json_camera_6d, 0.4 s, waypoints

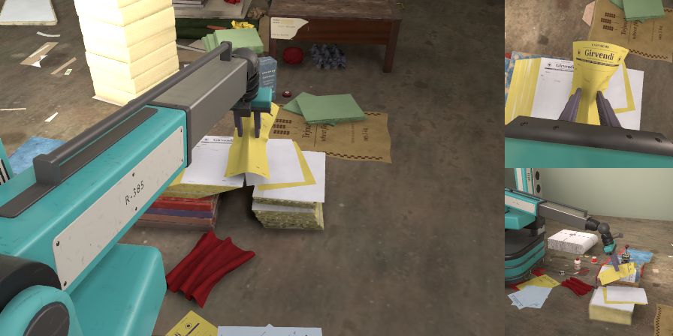R -10 -102 1322, 4 53 85, 99 8 -10, 37. Camera 952, 0 -80 -60
{"arm": {"position": [-0.010, -0.102, 1.322], "rotation": [0.118, -0.844, 0.523, 0.992, 0.077, -0.099], "gripper": 0.037}}

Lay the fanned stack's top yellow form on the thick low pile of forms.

{"arm": {"position": [0.082, -0.087, 1.327], "rotation": [0.143, -0.847, 0.512, 0.988, 0.094, -0.122], "gripper": 0.037}}
